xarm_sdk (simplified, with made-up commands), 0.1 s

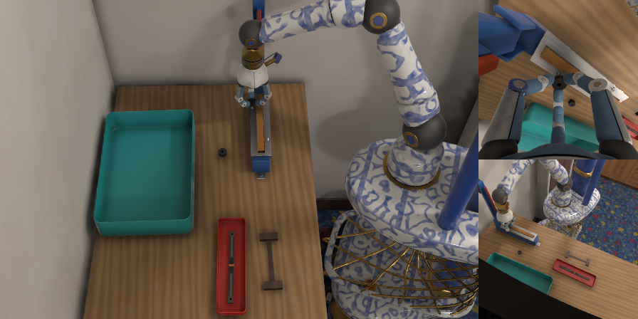R 545 -25 101, 1 1 -100, -44 90 0, 18, tips 0 -16 146, 15 9 146, -15 9 146. Camera 159 1132 1448, 21 -56 -80, -94 -33 -2
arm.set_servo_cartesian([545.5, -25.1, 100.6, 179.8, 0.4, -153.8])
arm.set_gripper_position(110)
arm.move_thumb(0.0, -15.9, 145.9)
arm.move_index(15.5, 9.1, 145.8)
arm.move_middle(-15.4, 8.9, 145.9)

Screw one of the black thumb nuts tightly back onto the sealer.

arm.set_servo_cartesian([546.5, -26.2, 99.4, 179.8, 0.4, -153.8])
arm.set_gripper_position(21)
arm.move_thumb(0.0, -5.8, 141.6)
arm.move_index(3.0, 1.6, 139.4)
arm.move_middle(-2.2, 1.5, 139.6)
